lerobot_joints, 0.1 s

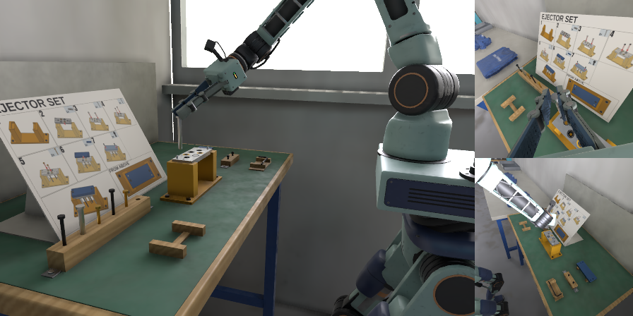R joints 33 22 22 116 71 46 56, 571 80 227, 47 67 -57, 82 -57 1, 15. Torso joints 384. Base. Camera 140 865 346, 33 -91 -26, -94 -34 2
{"j1.pos": 33.2, "j2.pos": 22.2, "j3.pos": 21.6, "j4.pos": 116.2, "j5.pos": 70.8, "j6.pos": 45.6, "j7.pos": 55.6, "grip.pos": 11, "t1.pos": 383.6, "forward.pos": 0.0, "left.pos": 0.0, "turn_left.pos": 0.0}

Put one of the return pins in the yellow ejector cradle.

{"j1.pos": 35.1, "j2.pos": 23.9, "j3.pos": 20.5, "j4.pos": 117.0, "j5.pos": 71.0, "j6.pos": 46.5, "j7.pos": 52.0, "grip.pos": 0, "t1.pos": 383.6, "forward.pos": 0.0, "left.pos": 0.1, "turn_left.pos": 0.0}
